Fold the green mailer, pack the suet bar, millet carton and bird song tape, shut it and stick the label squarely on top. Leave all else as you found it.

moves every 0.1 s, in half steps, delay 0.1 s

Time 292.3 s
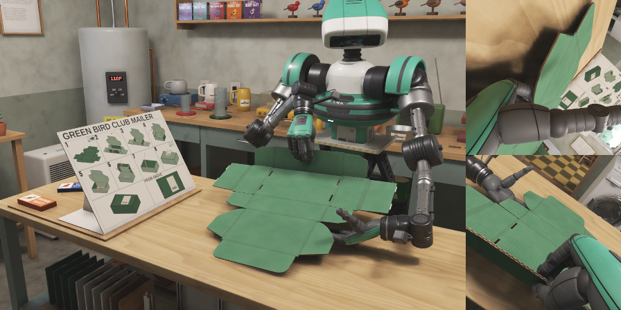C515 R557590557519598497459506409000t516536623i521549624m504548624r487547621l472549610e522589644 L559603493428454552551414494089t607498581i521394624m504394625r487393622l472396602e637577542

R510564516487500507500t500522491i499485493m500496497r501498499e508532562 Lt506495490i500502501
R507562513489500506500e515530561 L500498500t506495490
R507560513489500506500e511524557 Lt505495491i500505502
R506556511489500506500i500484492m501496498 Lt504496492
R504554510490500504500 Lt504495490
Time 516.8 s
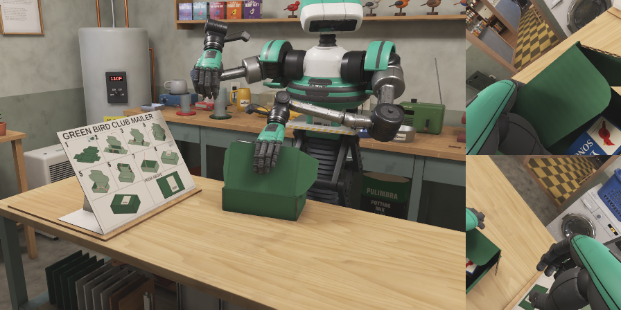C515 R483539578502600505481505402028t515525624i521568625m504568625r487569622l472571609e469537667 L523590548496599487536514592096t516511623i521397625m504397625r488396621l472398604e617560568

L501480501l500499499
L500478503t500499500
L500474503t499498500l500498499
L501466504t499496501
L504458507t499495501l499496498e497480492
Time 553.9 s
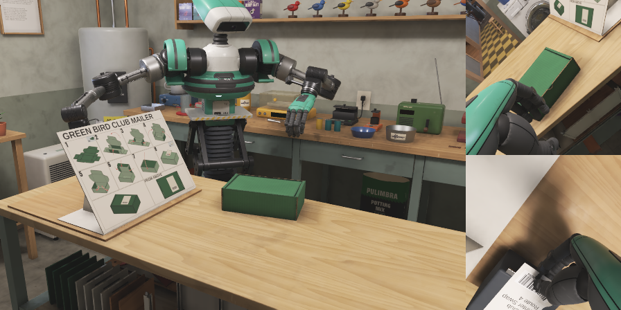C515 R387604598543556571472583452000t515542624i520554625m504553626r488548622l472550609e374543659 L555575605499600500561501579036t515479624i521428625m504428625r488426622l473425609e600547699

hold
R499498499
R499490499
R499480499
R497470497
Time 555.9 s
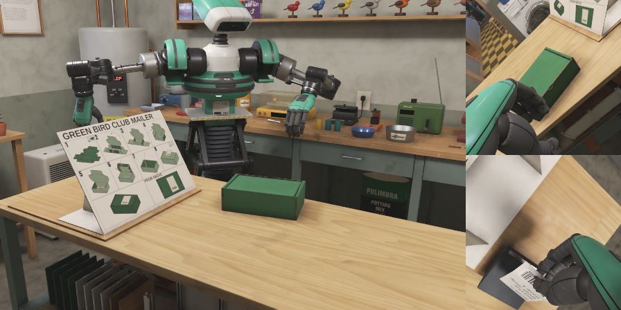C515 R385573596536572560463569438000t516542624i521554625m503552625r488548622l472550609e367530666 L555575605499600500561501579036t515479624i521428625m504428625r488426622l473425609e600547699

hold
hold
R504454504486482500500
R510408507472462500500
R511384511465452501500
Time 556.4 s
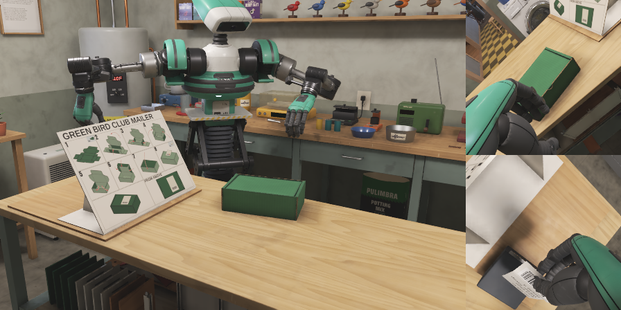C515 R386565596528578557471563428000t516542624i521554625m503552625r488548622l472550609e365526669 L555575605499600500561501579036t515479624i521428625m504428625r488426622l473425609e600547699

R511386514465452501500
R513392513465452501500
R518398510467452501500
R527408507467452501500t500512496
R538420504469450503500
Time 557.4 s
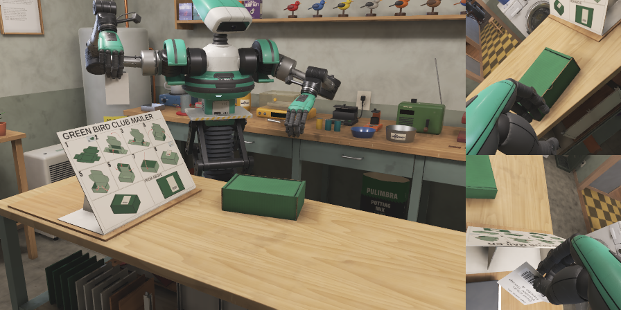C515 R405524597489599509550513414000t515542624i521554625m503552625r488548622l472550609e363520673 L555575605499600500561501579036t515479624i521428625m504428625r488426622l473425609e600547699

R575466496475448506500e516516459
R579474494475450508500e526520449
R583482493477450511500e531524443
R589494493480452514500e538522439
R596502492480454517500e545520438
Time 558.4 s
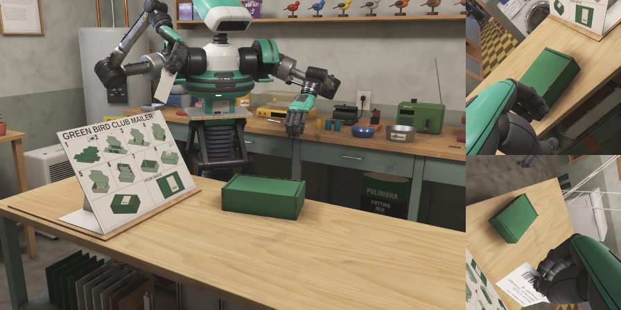C515 R453523591476588459596517479000t515542624i521554625m503552625r488548622l472550609e387530643 L555576605499600500561501579036t515479624i521428625m504428625r488426622l473425609e600547699

R605524489483458523500
R605524489483458523500
R605524489483456523500
R603524490483456523500
R596522492484460521500
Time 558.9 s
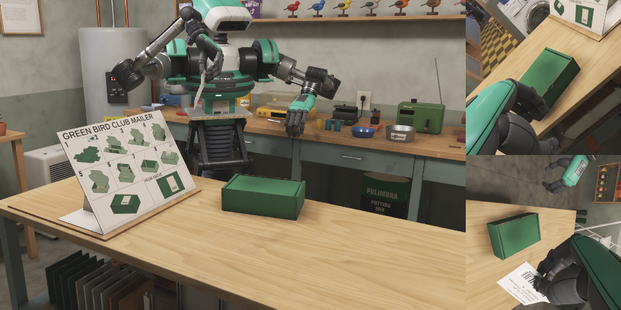C515 R480529586478575437592537512000t515542624i521554625m503552625r488548622l472550609e406530632 L555575605499600500561501579036t515479624i521428625m504428625r488426622l473425609e600547699

R562514494490474513500
hold
R499498501500498500500
R496498501
hold
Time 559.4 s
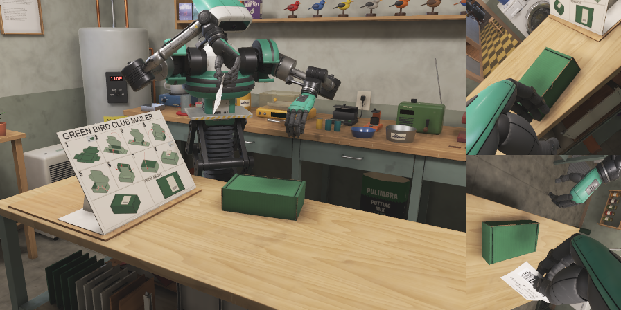C515 R488530586482571432588543521000t515542624i521554625m503552625r488548622l472550609e412529630 L555575605499600500561501579036t515479624i521428625m504428625r488426622l473425609e600547699

R500500500 B500501500
B502505496
Rt499512495i500492497 B507513487
B512523477
B517532469
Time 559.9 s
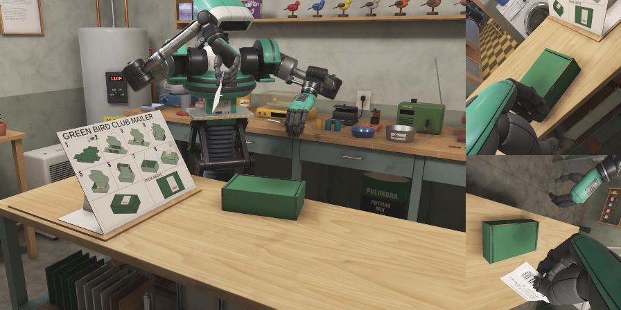C515 R488530585480571433589543518000t515542624i521554625m503552625r488548622l472550609e414529631 L555575602500600500564501577036t515479624i521428625m504428625r488426622l473425609e604547694

B522540462
B526547454
B529552448
B532556443
B534559441
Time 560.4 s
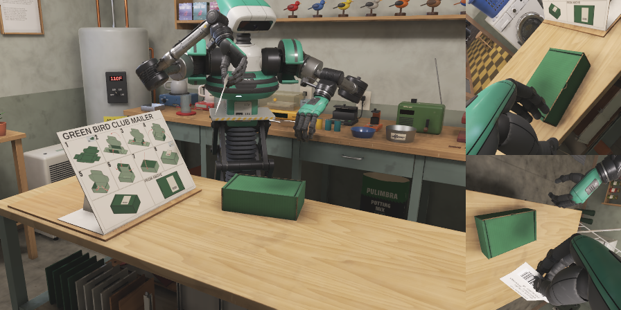C515 R493530578468571437590543503000t515542624i521554625m503552625r488548622l472550609e427529636 L562575584499600500576501565036t515479624i521428625m504428625r488426622l473425609e625547666

B535561439
B534561439
B534559440
B532556444
B529552449
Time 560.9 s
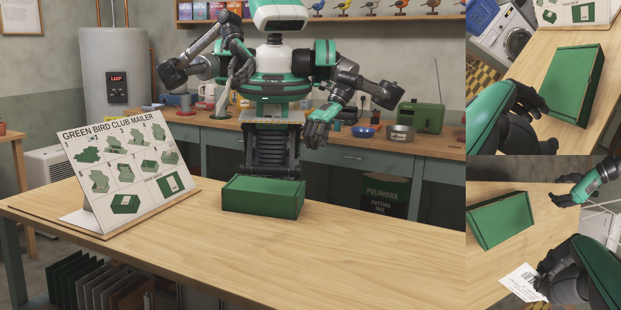C515 R497530568455571446589543483000t515542624i521554625m503552625r488548622l472550609e444529640 L565575558499600500588501547036t515479624i521428625m504428625r488426622l473425609e644547626

B525546454
B521539461
B517531469
B512523478
B507513486
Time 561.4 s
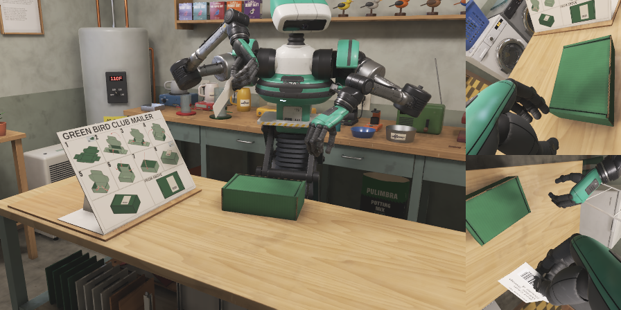C515 R497531561448571452586543472000t515542624i521554625m503552625r488548622l472550609e455529640 L564576543499600500594501535036t515479624i521428625m504428625r488426622l473425609e651547600

hold
hold
hold
hold
hold
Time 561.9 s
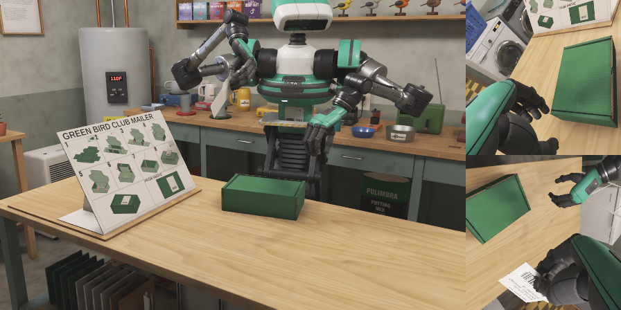C515 R496530562448571452586543471000t515542624i521554625m503552625r488548622l472550609e455529640 L563575543499600500594501534036t515479624i521428625m504428625r488426622l473425609e651547598

hold
hold
hold
hold
hold
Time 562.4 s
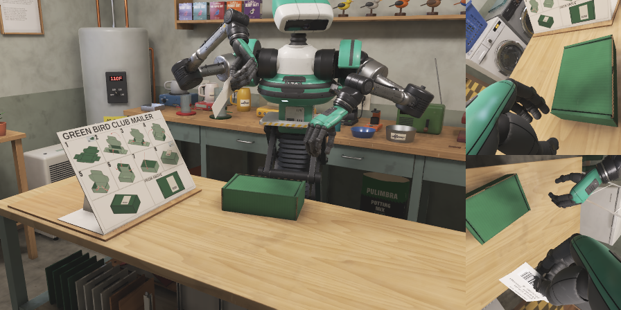C515 R496530562448571452586543471000t515542624i521554625m503552625r488548622l472550609e455529640 L563575543499600500594501534036t515479624i521428625m504428625r488426622l473425609e651547598

R511524506500482517500 L503500500
R523550511501464535500 L504498501500502500500
R527562516503456542500 L504498504
R525560517503456542500 L504498504
R525560517503454542500 L503498503500502500500
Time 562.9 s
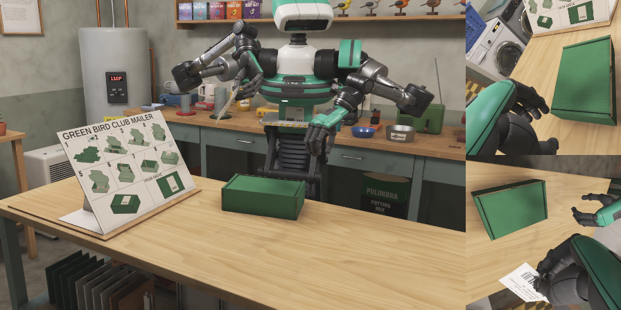C515 R501541564446557438575566495000t515542624i521554625m503552625r488548622l472550609e455532641 L564575543499600500594501533036t515479624i521428625m504428625r488426622l473425609e652547598

R525562517503454542500 L503498503
R524562516501456541500 L504498501
R523560514501456541500 L506498503
R523560514503456542500 L504498504499502499500
R521560516503456542500 L504498504
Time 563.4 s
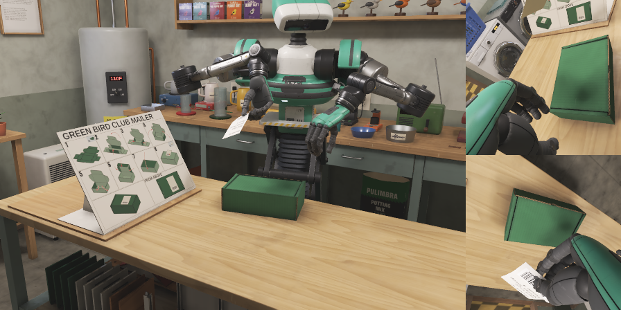C515 R508557567457539419541589521000t515542624i521554625m503552625r488548622l472550609e455535642 L565575544500600500595501532036t515479624i521428625m504428625r488426622l473425609e653547599

R521558516503456542500 L503498503501502499500
R520554514503458540500 L503498503
R514534509501472524500 L501498501500502500500
hold
hold
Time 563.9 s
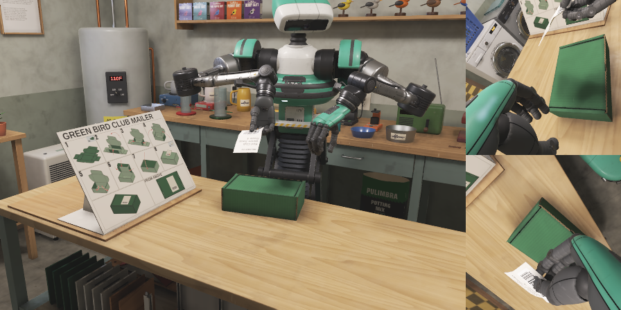C515 R513567569472531409509595529000t515542624i521554625m503552625r488548622l472550609e455537642 L566575544500600500595500531036t515479624i521428625m504428625r488426622l473425609e653546599

R500500500
hold
hold
hold
L500498500
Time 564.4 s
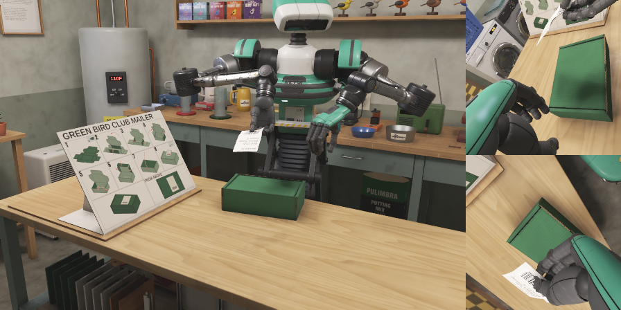C515 R513567569472531409509595530000t515542624i521554625m503552625r488548622l472550609e455537642 L566575544500600500595500531036t515479624i521428625m504428625r488426622l473425609e653546599

hold
hold
hold
R516524499 L489506497503506500500
R530550496 L477512491507512501500
R531564494 L472516489507516501500
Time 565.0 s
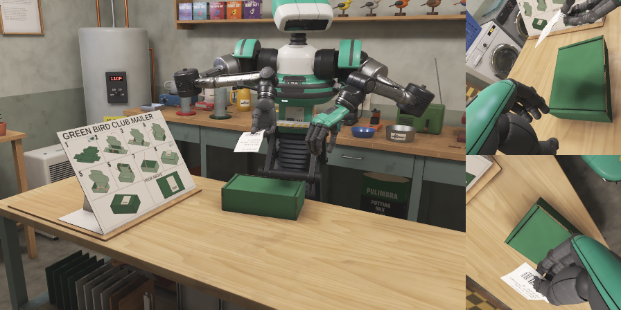C515 R515572569472531409509595530000t515542624i521554625m503552625r488548622l472550609e457539641 L564576544500600502596500527036t515479624i521428625m504428625r488426622l473425609e650547597

R525562494 L475516489507516501500
R518560499t500512496i499492497m501495498 L473516490507516501500
R511554500 L472514491508516500500
R507550501 L472514491508516500500
R503546500 L473516490507516501500
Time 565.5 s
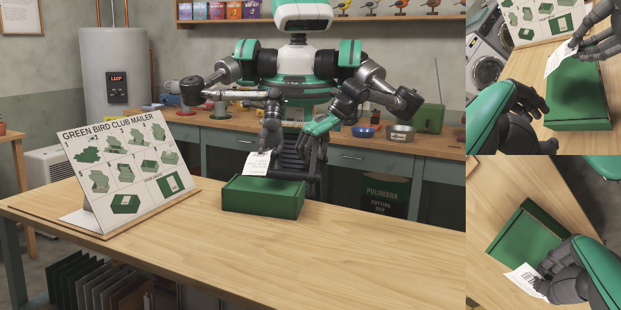C515 R520587568472531409509595529000t515542624i521553625m504552625r488548622l472550609e461546639 L557580541500599510599499512036t515479624i521428625m504428625r488426622l473425609e639549593

R501542499 L473516490507516501500
R500536500 L473514490507516501500
R501532501 L473514490507516501500
R501526501 L475514491507514501500
R501516501 L484508496504510501500
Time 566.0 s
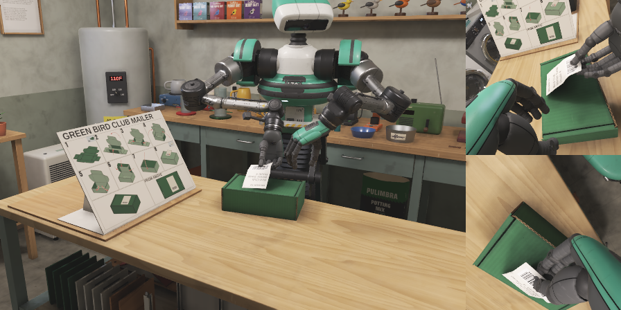C515 R520597567472531409509595530000t515542624i521554625m504552626r488548622l472550609e462550640 L550584539500599517600500498036t515479624i521428625m504428625r488426622l473425609e627549589

hold
L500498500
hold
R500498500503500500500 L500500500
R499500499516498496500
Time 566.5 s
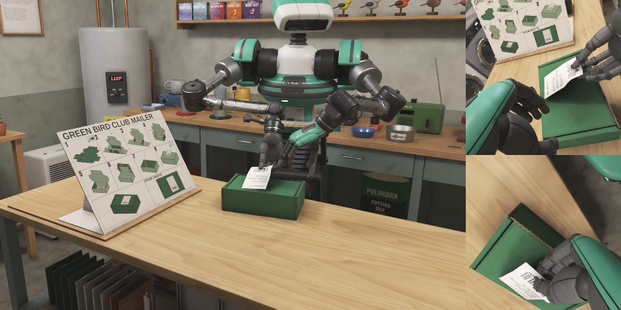C515 R520598568472532409509595530000t515542624i521554625m504552626r488548622l472550609e462550640 L549584539500598518600501496036t515479624i521428625m504428625r488426622l473425609e625549589

R499502499528494492500
R499502499535494490500
R499502499538498490500
R500502494540500489500
R499504493540500489500
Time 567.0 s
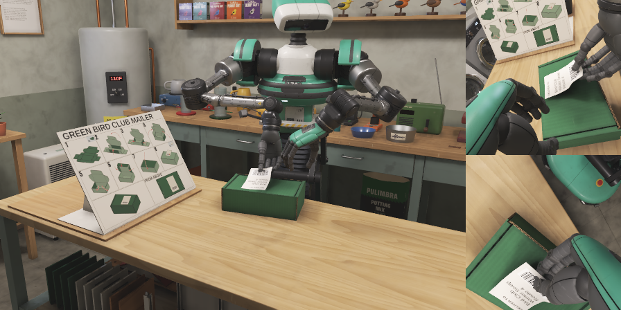C515 R520600568479560423516580557000t515542624i521554625m504552626r488548622l472550609e464547638 L549585539500598517600501496036t515479624i521428625m504428625r488426622l473425609e625549589

R497504492538500490500
R497504492537500492500
R500502494523500494500
R500502500508500497500
hold
